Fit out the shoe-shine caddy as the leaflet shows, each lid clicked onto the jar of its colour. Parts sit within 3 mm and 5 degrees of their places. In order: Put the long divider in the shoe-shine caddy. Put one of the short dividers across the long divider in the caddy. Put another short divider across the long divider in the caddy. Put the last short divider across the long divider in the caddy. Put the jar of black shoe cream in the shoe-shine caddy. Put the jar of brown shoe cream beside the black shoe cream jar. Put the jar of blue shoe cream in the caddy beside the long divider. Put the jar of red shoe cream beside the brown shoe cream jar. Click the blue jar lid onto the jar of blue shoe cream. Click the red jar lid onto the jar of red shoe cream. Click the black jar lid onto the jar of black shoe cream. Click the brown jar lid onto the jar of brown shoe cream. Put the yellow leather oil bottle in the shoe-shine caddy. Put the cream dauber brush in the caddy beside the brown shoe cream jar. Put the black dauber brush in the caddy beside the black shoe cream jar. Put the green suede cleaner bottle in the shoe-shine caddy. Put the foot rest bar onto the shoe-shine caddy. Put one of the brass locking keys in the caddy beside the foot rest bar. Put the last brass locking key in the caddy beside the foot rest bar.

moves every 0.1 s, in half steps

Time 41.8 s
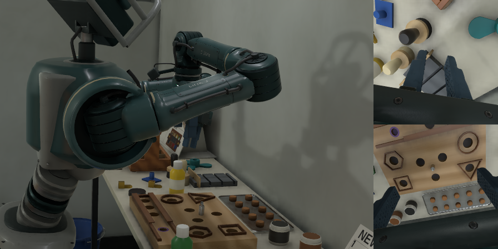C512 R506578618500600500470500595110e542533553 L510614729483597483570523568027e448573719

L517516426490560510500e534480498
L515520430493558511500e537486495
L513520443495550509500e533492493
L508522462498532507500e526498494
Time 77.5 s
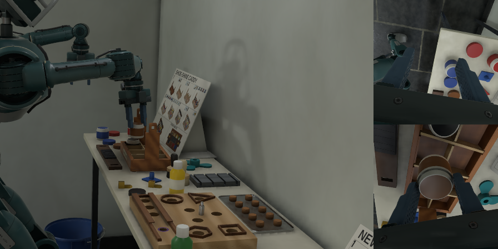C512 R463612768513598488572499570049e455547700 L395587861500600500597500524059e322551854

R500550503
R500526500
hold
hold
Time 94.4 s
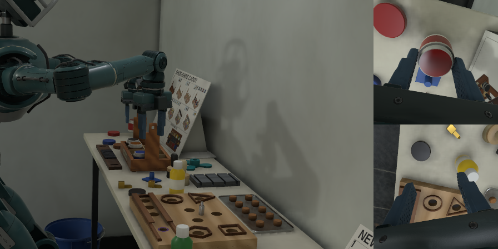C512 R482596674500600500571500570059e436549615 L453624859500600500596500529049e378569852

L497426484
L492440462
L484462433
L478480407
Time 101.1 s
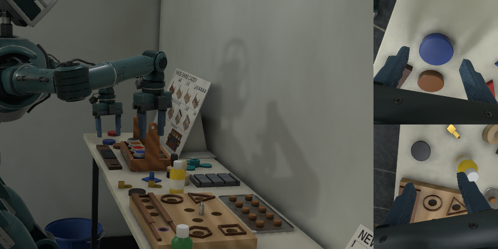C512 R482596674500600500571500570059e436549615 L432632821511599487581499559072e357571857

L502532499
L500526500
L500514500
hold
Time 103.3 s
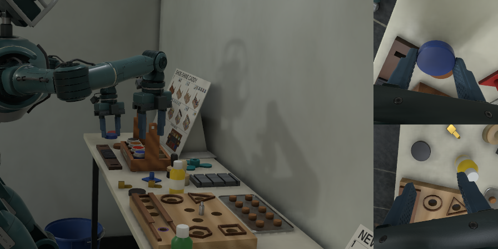C512 R482596674500600500571500570059e436549615 L436628810511598486580500561051e363572856

L527462403500496500500
L527466398500496500500
L530468395500494500500
L532470394e596504453
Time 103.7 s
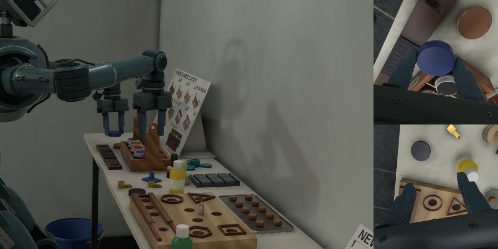C512 R482596674501600500571500570059e436549615 L441621791511599487578500563051e380574850

L535472394500496500500e595496448
L536474396500494500500
L539474396
L546474398499496498500
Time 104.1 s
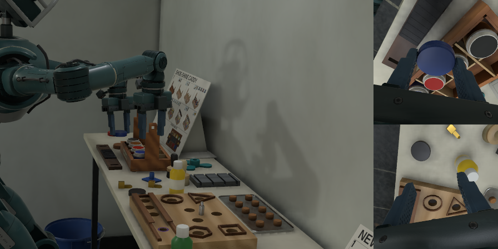C512 R482596674501600500571500570059e436550615 L449615766511599488576500565051e400574837

L550478400499494498500
L559484405499494498500
L567490411499494498500
L572502423
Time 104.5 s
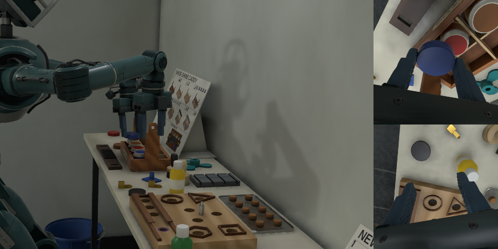C512 R482596674501600500571500570059e436550615 L462612746512599488573500569051e416572819

L567518437500496500500
L546530462
L523536484
L507526496
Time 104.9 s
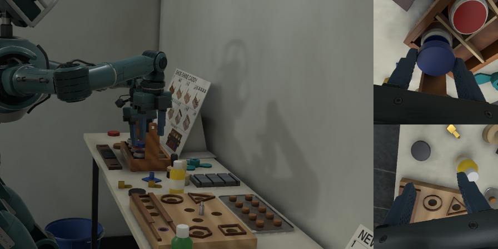C512 R482596674501600500571500570059e436550615 L471618739512599488572500570051e421573807

L501510502499500498500
hold
hold
hold
L500504500
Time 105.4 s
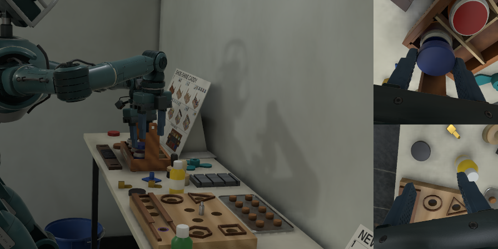C512 R482596674500600500571500570059e436550615 L471618739512598487572500570051e421574807

L498506501
L498510501
L497510503
L498510501502500499500
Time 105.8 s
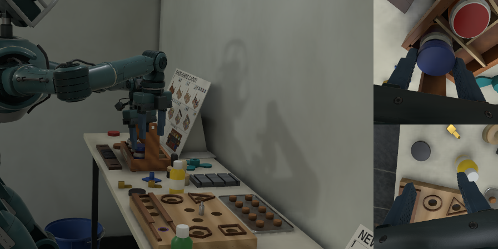C512 R482596674500600500571500570059e436550615 L470620740512598487572500570051e420575807

L498510501
L499512498e498496504
L500512500e498502501
L500510500e498504501
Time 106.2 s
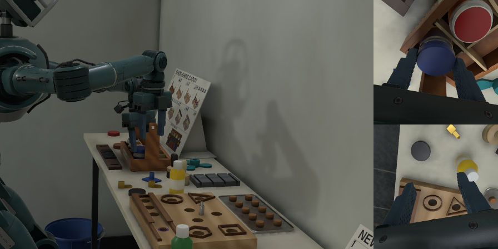C512 R482596674501600500571500570059e436549615 L470622740513598488572499570051e420575808

L499510498
L500508500
L500510500
L500510500
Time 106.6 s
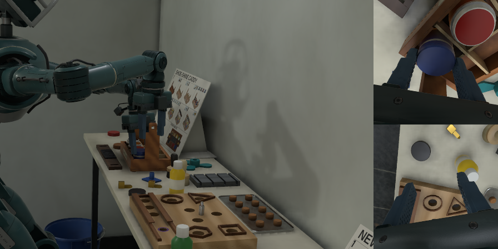C512 R482596674500600500571500570059e436549615 L470624739513598488572499570051e420576807

L500512500
L500516500
L498518501
L498520501
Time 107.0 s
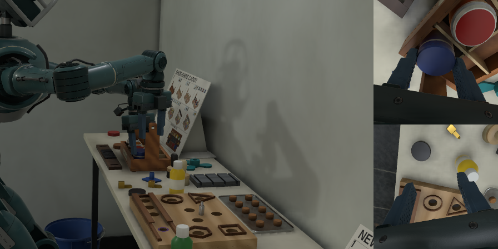C512 R482596674501600500571500570059e436549615 L470624739513598488572499570051e420576808

L500500500
hold
L502502499500500500500
hold
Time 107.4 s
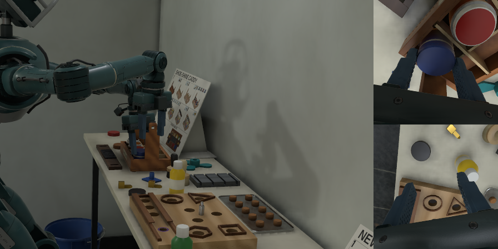C512 R482596674500600500571500570059e436550615 L470624739513598488572499570051e420576807

hold
hold
L498502501500500500511
hold
hold
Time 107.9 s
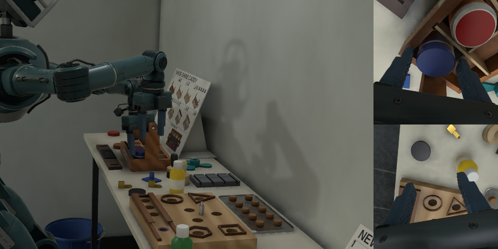C512 R482596674500600500571500570059e436550615 L470624740513598488572499570062e420577808

hold
L500490500
L500476500
L492466512500500500511
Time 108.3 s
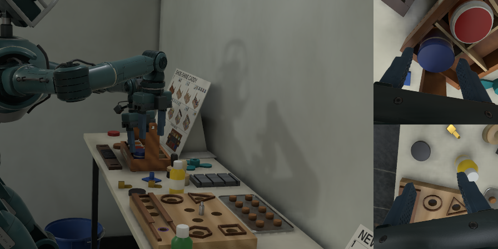C512 R482596674500600500571500570059e436550615 L470622740513598488572499570062e420576808

L475464533501500502500
L459470554503498503500
L446480570
L439490581503500503500
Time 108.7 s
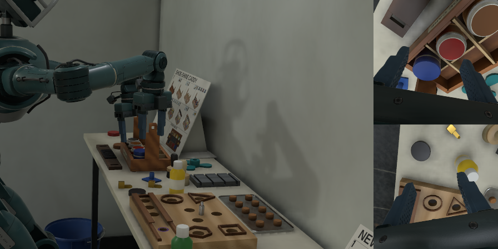C512 R482596674500600500571500570059e436550615 L460616752512599489571499570073e415574818

L435496585504500505500
L433500586502498506500e441496577
L435502587502498506500e433492579
L438502592
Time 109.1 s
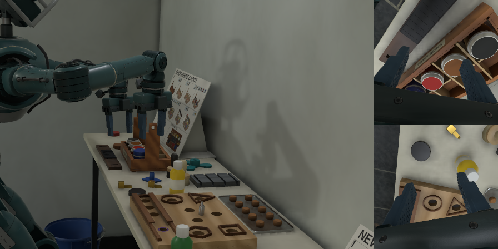C512 R482596674500600500571500570059e436550615 L447615770510599491571500571073e403573835

L442504594504500505500
L448506597504498505500
L453506601504498505500
L459508601504498505500
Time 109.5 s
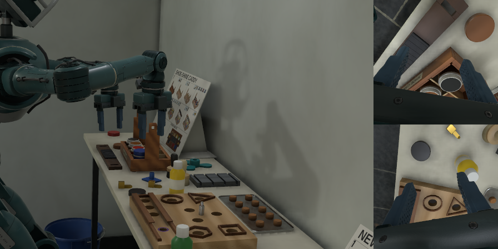C512 R482596674500600500571500570059e436550615 L437616788508599493570500572073e385572849

L464508602504500505500
L473510605504500505500
L477512607504498505500
L482512608
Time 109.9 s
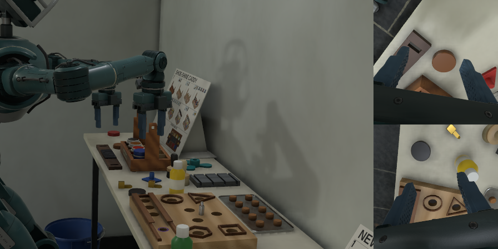C512 R482596674500600500571500570059e436550615 L430619813504600496569500572073e367569856

L488512608503498503500
L494514609504500505500
L499516609504500505500
L502516607505498503500e475486505
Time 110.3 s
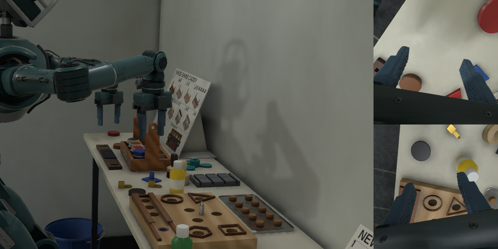C512 R482596674500600500571500570059e436550615 L430622836502600497569501572073e357567858

L501516605
L503516598504498502500
L501520592503498503500
L501522571503500503500
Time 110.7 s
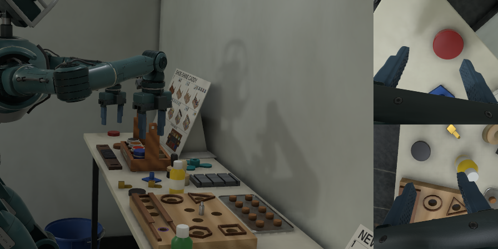C512 R482596674500600500571500570059e436550615 L430626856500600499568501573073e355566858

L500520544
L500516518503500500500
hold
hold
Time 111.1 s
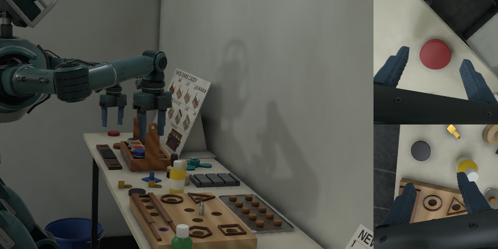C512 R482596674500600500571500570059e436550615 L430628860499600500568500573073e355567858

L502500499
hold
L504506499
L509514495
